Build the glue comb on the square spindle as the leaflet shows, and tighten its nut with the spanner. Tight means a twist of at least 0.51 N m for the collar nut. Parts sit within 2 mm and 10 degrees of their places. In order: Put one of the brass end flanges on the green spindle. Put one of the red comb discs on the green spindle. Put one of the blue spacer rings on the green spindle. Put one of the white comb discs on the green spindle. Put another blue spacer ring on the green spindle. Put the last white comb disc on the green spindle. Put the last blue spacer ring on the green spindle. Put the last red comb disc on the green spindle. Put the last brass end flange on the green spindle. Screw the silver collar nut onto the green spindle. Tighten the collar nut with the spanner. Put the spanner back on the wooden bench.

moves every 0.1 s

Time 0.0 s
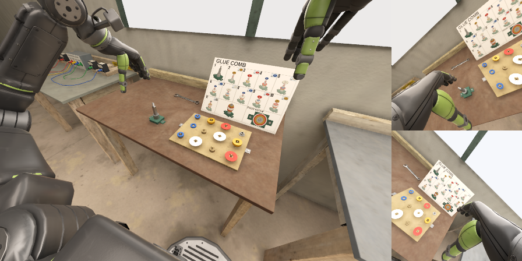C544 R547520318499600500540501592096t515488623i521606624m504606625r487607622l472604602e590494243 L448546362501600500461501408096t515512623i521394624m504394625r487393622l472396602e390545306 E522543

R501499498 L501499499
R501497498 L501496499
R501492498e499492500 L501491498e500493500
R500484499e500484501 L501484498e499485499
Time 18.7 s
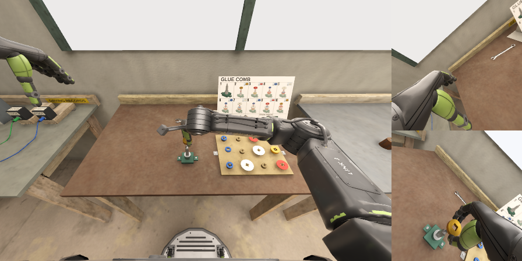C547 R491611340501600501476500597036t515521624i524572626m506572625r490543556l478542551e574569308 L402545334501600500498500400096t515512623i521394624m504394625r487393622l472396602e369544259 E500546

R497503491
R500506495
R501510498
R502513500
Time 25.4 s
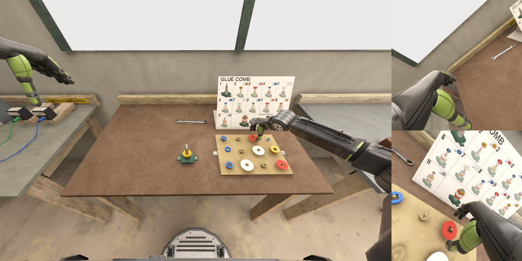C547 R580632365500600500503500600062t515508624i524585626m506585625r490540565l479539559e618569276 L402545334500600500498500400096t515512623i521394624m504394625r487393622l472396602e368544260 E500546

R501505498500484500500
R500507498500484500500
R501509499500486500500
R501509499500491500500
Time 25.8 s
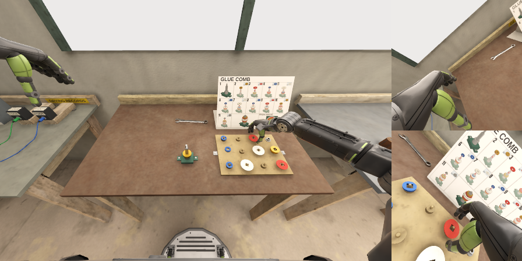C547 R580635365500600500479500598062t515508624i524585626m506585625r490540565l479539559e618570275 L402545334500600500498501400096t515512623i521394624m504394625r487393622l472396602e368544260 E500546

R500508499
R499505498
hold
R500499499
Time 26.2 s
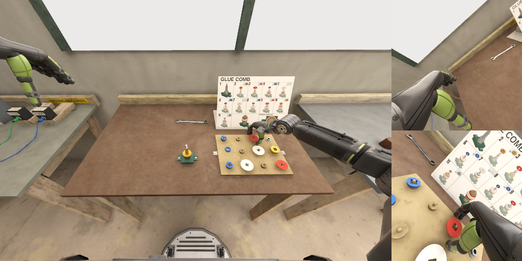C547 R580638365500600500477500597062t515508624i524585626m506585625r490540565l479539559e618571275 L402545334500600500498500400096t515512623i521394624m504394625r487393622l472396602e368544260 E500546

hold
Rt500505500i500496500m500495500
hold
Rt500505500i500496500m500495500
Rt500504500i500495500m500495500
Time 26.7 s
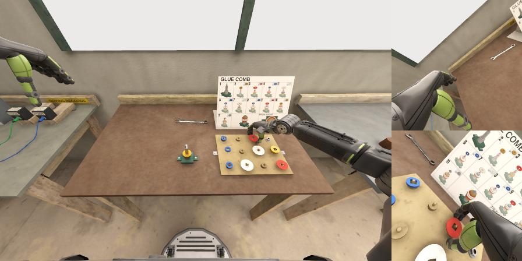C547 R580638365500600500477500597052t515513624i524581626m506580626r490540565l479539559e618571275 L402545334500600500498500400096t515512623i521394624m504394625r487393622l472396602e368544260 E500546

Rt500504500i500495500m500495500
Rt500504500i500495500m500495500
Rt500504500i500494500m500495500
Rt500501500i500499500m500499500
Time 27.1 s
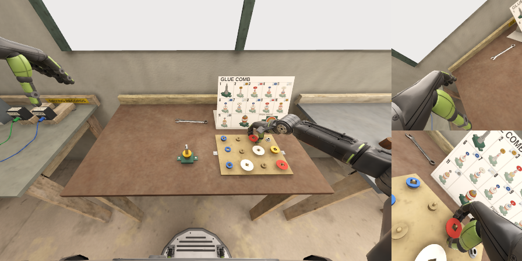C547 R580638365500600500477500597046t515515625i524576626m506575626r490540565l479539559e618571275 L402545334500600500498500400096t515512623i521394624m504394625r487393622l472396602e368544260 E500546

Rt500505499i499499499m500498499r500501499l500501499
Rm500499499r500501498l500501498
Ri500497499m500497499r500500497
Ri500497500r500500497l500500498
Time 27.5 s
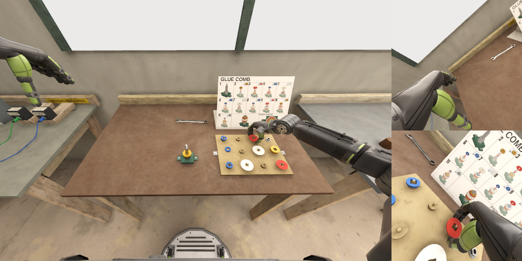C547 R580638365500600500477500597045t515516624i524576625m506575625r490540563l479540557e618571275 L402545334500600500498500400096t515512623i521394624m504394625r487393622l472396602e368544260 E500546

hold
hold
Rt500503500i500499500m500499500
Rt500501500i500500499m500501500r500500501l500500501
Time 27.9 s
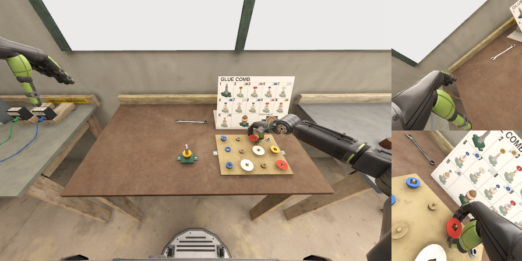C547 R580638365500600500477500597046t515515624i524576625m506575625r490540562l478539556e618571275 L402545334500600500498500400096t515512623i521394624m504394625r487393622l472396602e368544260 E500546

Rt500498500i500502500m500502500
Rt500496500i500504500m500504500
Rt500495500i500505500m500505500
Rt500497500m500505500r500500501
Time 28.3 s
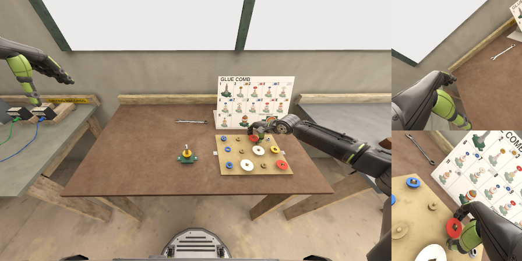C547 R580638365500600500477500597055t515511624i524581625m506580625r490540563l478539557e618571275 L402545334500600500498500400096t515512623i521394624m504394625r487393622l472396602e368544260 E500546

Rr500500502l501500501
Ri500501500r500500502l501500502
Rr500500502
R501498499500499500500
Rr500500501l500500501
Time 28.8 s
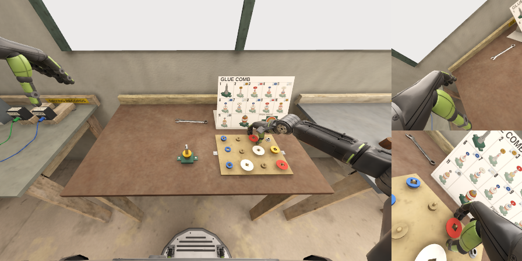C547 R580638365500600500476500597057t515510624i524582625m506582625r490540565l479539559e618571275 L402545334500600500498500400096t515512623i521394624m504394625r487393622l472396602e368544260 E500546

R500498499
R500498499
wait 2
Rt500506500i500495500m500495500
hold
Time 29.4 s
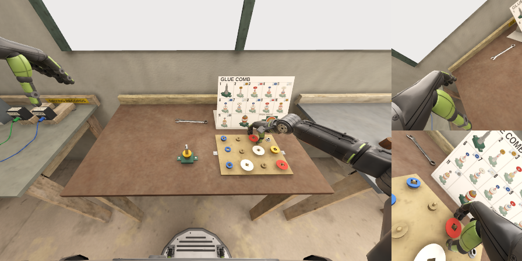C547 R580637365500600500476500597055t515512624i524581625m506581625r490540566l479539560e618571275 L402545334500600500498500400096t515512623i521394624m504394625r487393622l472396602e368544260 E500546

Rt500505500i500495500m500495500
Rt500504500i500495500m500495500
Rt500499500i499500500m500495500
Rm500495500
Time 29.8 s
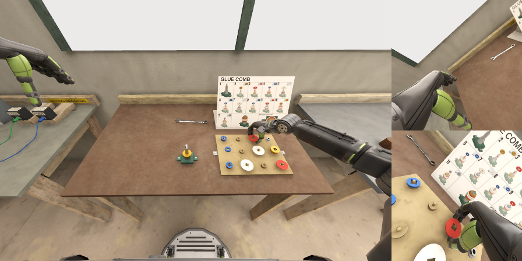C547 R580637365500600500476500597046t515515624i524577625m506575626r490540566l479539560e618571275 L402545334500600500498500400096t515512623i521394624m504394625r487393622l472396602e368544260 E500546

Rt501504500i500499500m500499499l500500499
Rt501507500i500498500r500500498l500500498
Ri500497500r500500497l500500497
Rt500505500m500498500r500500497
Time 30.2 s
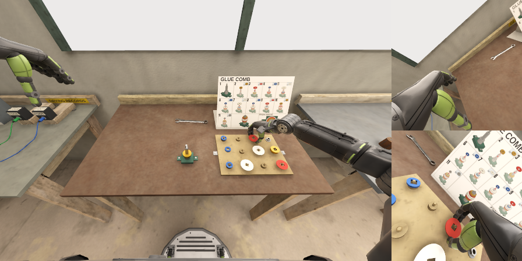C547 R580637365500600500476500597045t515516625i524577625m506576625r490540564l478539558e618571275 L402545334500600500498500400096t515512623i521394624m504394625r487393622l472396602e368544260 E500546

Rr500501498l501501498
Rr500501498
hold
R500496499
R500491499
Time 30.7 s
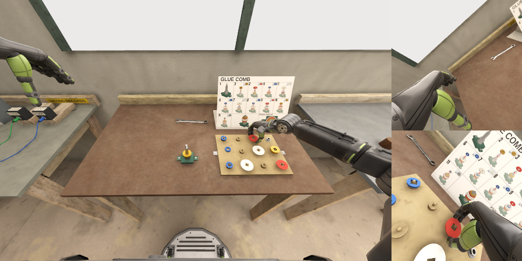C547 R580637365500600499476501597045t515516625i524577625m506575626r490541561l479540556e618570275 L402545334500600500498500400096t515512623i521394624m504394625r487393622l472396602e368544260 E500546

R497483498501500500500
R491475496
R479473493
R464478489
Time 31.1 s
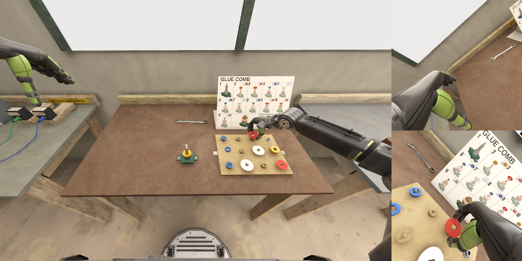C547 R576628364500600500476500597045t515516625i524577625m506575626r490541561l479540556e619568274 L402545334500600500498500400096t515512623i521394624m504394625r487393622l472396602e368544260 E500546

R454484486
R451486486e490498515
R450486486
R450486485
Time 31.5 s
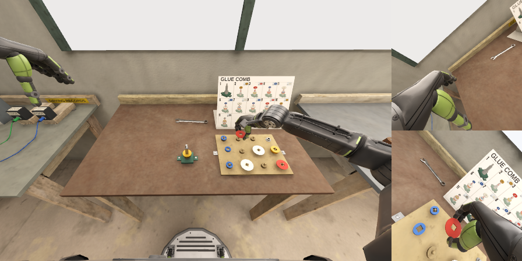C547 R555622359501600501476500597045t515516625i524577625m506575626r490541561l479540556e615567280 L402545334500600500498500400096t515512623i521394624m504394625r487393622l472396602e368544260 E500546

R452486485
R452487485499500501500
R452487485t499504499l500500499e475499524
R451486485e472498525
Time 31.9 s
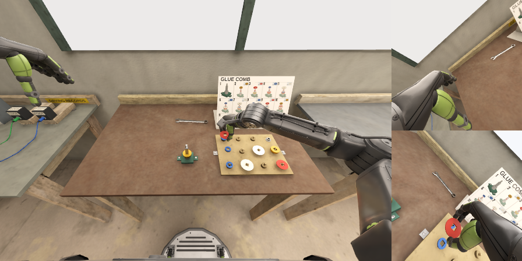C547 R533616353500600500476500597045t515516625i524577625m506575626r490541561l479540555e606568290 L402545334500600500498501400096t515512623i521394624m504394625r487393622l472396602e368544260 E500546

R451486486e467498526
R452487485e465498525
R451486485e462497524
R452486485e460497522
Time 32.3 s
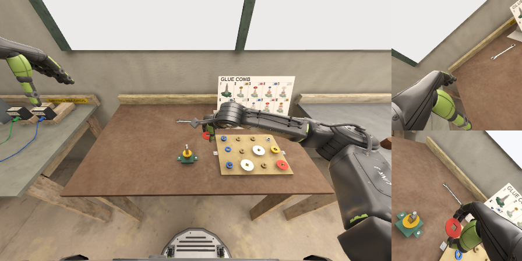C547 R512611347500600500476500597045t514516624i524576625m506575626r490541561l479540555e592567301 L402545334500600500498500400096t515512623i521394624m504394625r487393622l472396602e369544259 E500546

R455487486e460496519
R461492487e463496515
R473499491e473501509
R487505495e485504504
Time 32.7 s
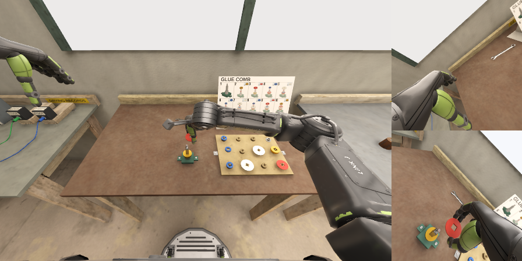C547 R495608343501600500476500597045t514516624i524576625m506575626r490541561l479540555e577566307 L402546334501600500498500400096t515512623i521394624m504394625r487393622l472396602e369544260 E500546

R497507498
R501503499
hold
hold
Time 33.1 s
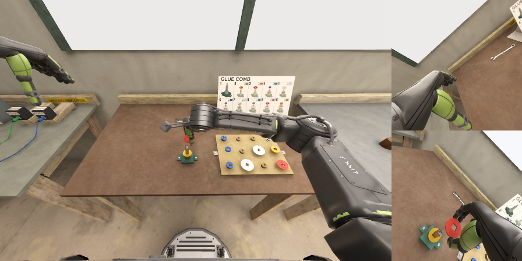C547 R494609343500600500476500597045t514516624i524576625m506575626r490541561l479540555e576567308 L402545334500600501498501400096t515512623i521394624m504394625r487393622l472396602e369544260 E500546

Rt501505500
R500500498500501500500
R499502496
R498504493500501500500
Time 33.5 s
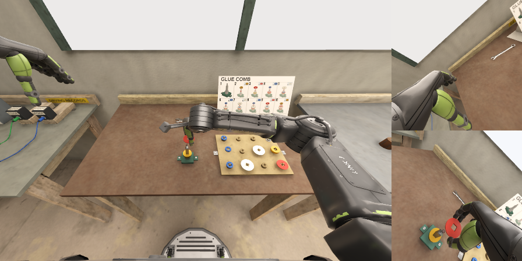C547 R493610342500600500477500597045t515516624i524576625m506575626r490541561l479540555e576567308 L402545334501600500498500400096t515512623i521394624m504394625r487393622l472396602e369544260 E500546

R496507490500501500500
R495507490500501500500
R496505492500501500500
R498504495
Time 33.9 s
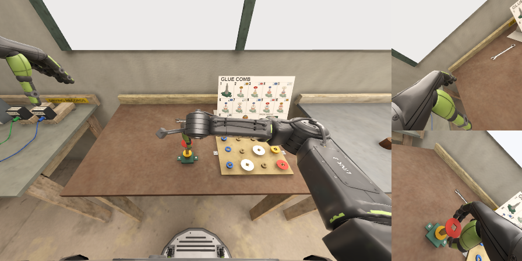C547 R491613339501600500479500598045t515516624i524576625m506575626r490541561l479540555e573569308 L402545334501600500498500400096t515512623i521394624m504394625r487393622l472396602e369544260 E500546

R500507498
R501511499
R502514499
R501513499
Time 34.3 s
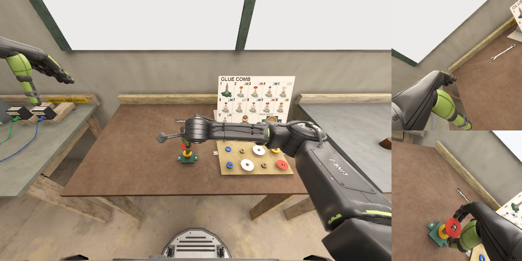C547 R491618338501600500479500598045t515516624i524576625m506575626r490541561l479540555e573572307 L402545334500600500498500400096t515512623i521394624m504394625r487393622l472396602e369544260 E500546

R501511499
R501511499
R501514499
R501516499
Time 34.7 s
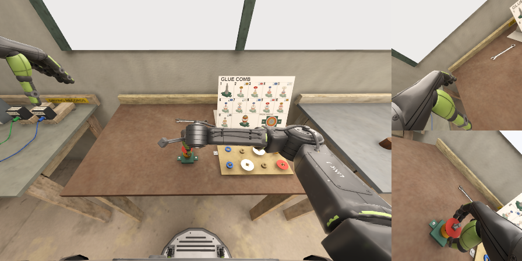C547 R491623338501600500479500598045t515516624i524576625m506575626r490541561l479540555e573575307 L402545334500600500498500400096t515512623i521394624m504394625r487393622l472396602e369544260 E500546

R501516499
R501513500e498503499
R501510499
R501505499
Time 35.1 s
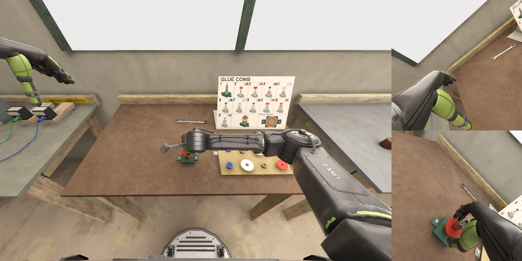C547 R491630338501600500478500598045t515516624i524576625m506575626r490541561l479540555e573578306 L402545334500600500498500400096t515512623i521394624m504394625r487393622l472396602e369544260 E500546

hold
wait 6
Rt500502500i500499500m500499500
Rt499500500i500499500m500499500
Rt500498500i500502500m500502500
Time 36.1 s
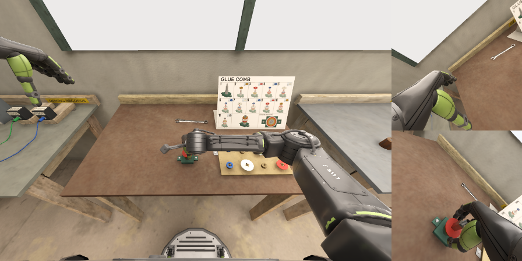C547 R491631338500600500479500598046t515515625i524577625m506575626r490541561l479540555e573578306 L402545334501600500498500400096t515512623i521394624m504394625r487393622l472396602e369544260 E500546

Rt500496500i500505500m500505500
Rt501493500i500508500m500510500r500500501l500500501
Rt500495500i500506500m500507500r500500502l500500502
Rt500498500r500499503
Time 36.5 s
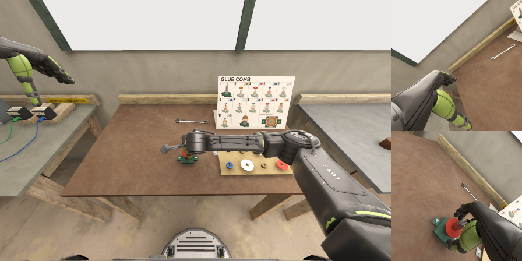C547 R491631338501600500479500598060t515509625i524584625m506584626r490541562l479540556e573578306 L402545334500600500498500400096t515512623i521394624m504394625r487393622l472396602e369544260 E500546

Rr500499503l500500502
hold
Rr500500502l500500501
R501496499l500499501
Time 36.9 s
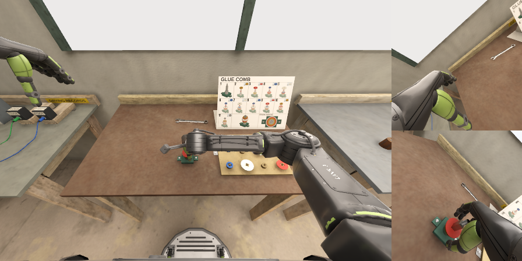C547 R491631338501600500479500598061t515509625i524585625m506584626r491540565l478540558e573578306 L402545334500600500498500400096t515512623i521394624m504394625r487393622l472396602e369544260 E500546

R501492499
R501483499
R501473499l501500501
R502466499
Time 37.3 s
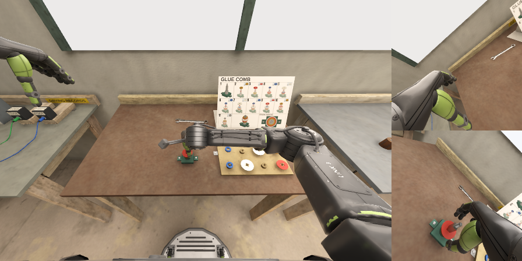C547 R491622338500600500479500598061t515509625i524585625m506584626r491540566l479539559e573575306 L402545334501600500498500400096t515512623i521394624m504394625r487393622l472396602e369544260 E500546

R505462498l500500501
R515469495500496500500
R530485491500492500500e535490491
R543499488500489500500e549495482
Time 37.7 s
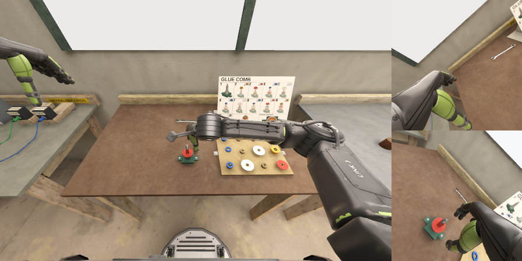C547 R500613336500600500471500596061t515509625i524585625m506584626r491540566l478539560e582569305 L402546334501600500498500400096t515512623i521394624m504394625r487393622l472396602e369544260 E500546

R548509486500488500500e555500474
R549514486500487500500e553502468
R547515486500487500500e550500464
R545518486500487500500e546499461
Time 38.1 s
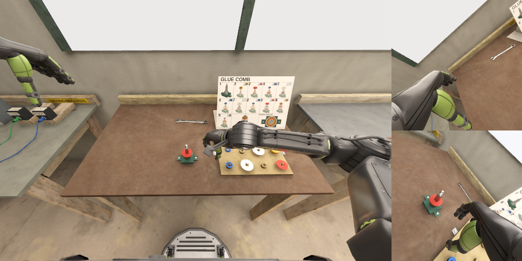C547 R520619330500600500453500588061t515509625i524585625m506584626r491540566l478539560e604569292 L402545334500600500498500400096t515512623i521394624m504394625r487393622l472396602e368545260 E500546

R544520487500488500500
R540520489500489500500
R534518491500490500500
R525514493500493500500
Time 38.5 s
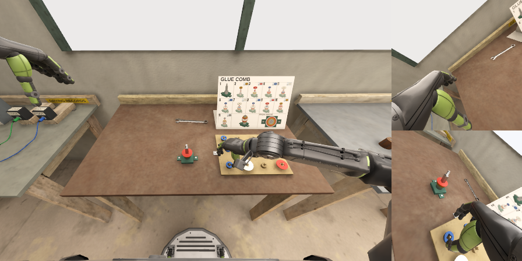C547 R535627325500600500440500580061t515509625i524585625m506584626r491540566l478539560e618568275 L402545334500600501498501400096t515512623i521394624m504394625r487393622l472396602e368544260 E500546

R516509496500496500500 L501499499
R508505497500498500500
R503502498
hold
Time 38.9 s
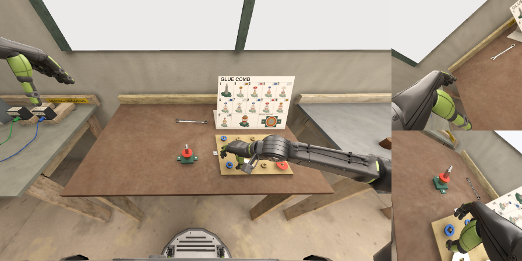C547 R538629324500600500437500578061t515509625i524585625m506584626r491540566l478539560e621568271 L402545334500600500498500400096t515512623i521394624m504394625r487393622l472396602e368544260 E500546

hold
hold
R501501500500499500500t500504500i500495500m500495500
R501505500500498499500
R502511499500497499500t500504500i500495500m500495500
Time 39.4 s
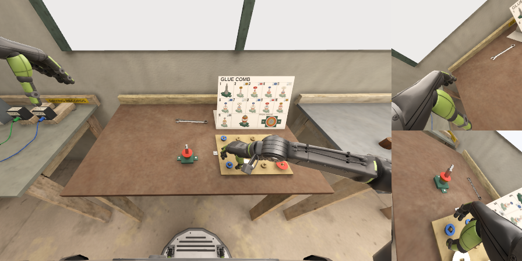C547 R539631324500600500436500577053t515512625i524580625m506580626r491540566l478539560e621568271 L402545334500600500498500400096t515512623i521394624m504394625r487393622l472396602e368544260 E500546

R502515499t500504500i500495500m500496500
R501513499t500504500
R500509499t500501500i500499500
Rt500504499i500498500m500497499r499500498l500500498
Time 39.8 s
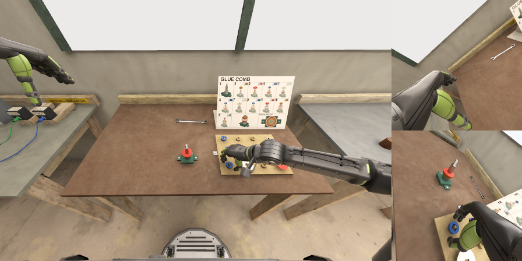C547 R539636324501600500435500576046t515516625i524577625m506577626r490540566l478539560e620571271 L402545334500600500498500400096t515512623i521394624m504394625r487393622l472396602e368544260 E500546

Rt500502500i500499500m500498500r499500500l501500500
R501499499t500501500i500499500m501500500
Ri500501500m500501500r500500501l500500501
Rt500505500i500495500m500495500
hold
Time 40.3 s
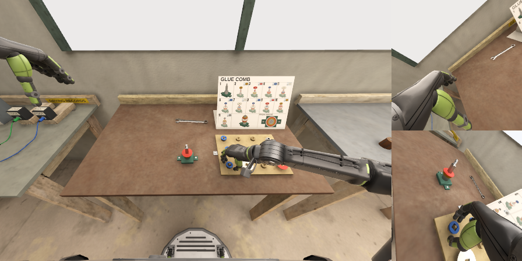C547 R539636324500600500435500576038t515520624i524573625m506573625r490540566l478539560e620571271 L402545334500600500498500400096t515512623i521394624m504394625r487393622l472396602e368544260 E500546

Rt500505500i500495500m500495500
Rt500504500i500495500m500495500
Rt500504500i500495500m500495500
Rt500504500i500495500m500495500
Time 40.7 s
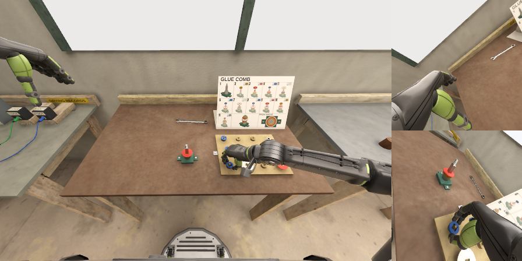C547 R539636324500600500435500576028t515524625i524567626m506567626r490540566l478539560e621571271 L402545334500600500498500400096t515512623i521394624m504394625r487393622l472396602e368544260 E500546

Rt500500499i500497500m500497500
Rt500505499m500498499r500500499l501500499
Rt501509498i499498499m500498498r500500497l501500497
R500494499
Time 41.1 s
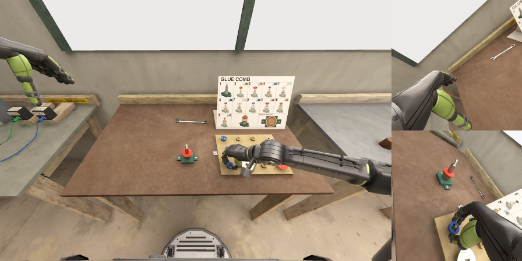C547 R539636324500600500435500576027t515525624i524567626m506566625r490540564l479539558e620571271 L402545334500600500498500400096t515512623i521394624m504394625r487393622l472396602e368544260 E500546

R500488499i499496499m500496499r500500497l501500497
R496479500t500507499r500500497
R490472502500502500500l500500498e496491510
R477471507500507500500r500500497l500500498e486494524
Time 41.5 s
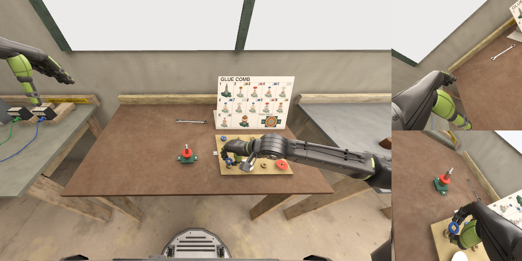C547 R536627326500600500437500578026t515525624i523566626m506566625r490540561l479540555e620568273 L402545334500600501498501400096t515512623i521394624m504394625r487393622l472396602e368545260 E500546

R464474511500511500500e475501536
R457477513500512501500m500497499r500501498l500501498e466504541
R456477514500513501500e459501542
R456478513500513500500e455497541
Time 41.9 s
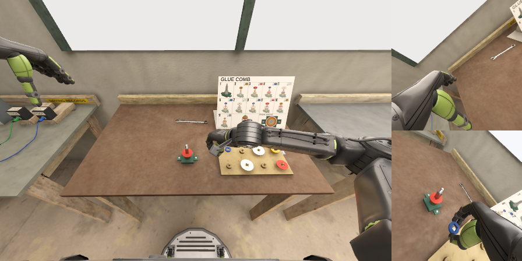C547 R517617332500600500453500588026t515525624i523566626m506566625r490540558l478540553e607568289 L402546334500600500498500400096t515512623i521394624m504394625r487393622l472396602e368544260 E500546

R457478513500513500500i500496499r500501499l500501499
R457478513500512500500
R458479512500512501500
R465484511500511501500r500501499
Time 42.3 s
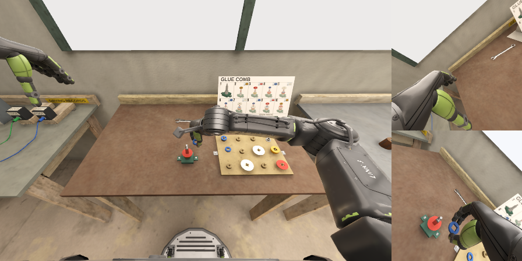C547 R499608338500600500470500595026t515525624i524566625m506566625r490541558l478541552e586566304 L402545334500600500498500400096t515512623i521394624m504394625r487393622l472396602e369544259 E500546

R472490508500509500500
R484498505501505500500
R494505502
R500506499
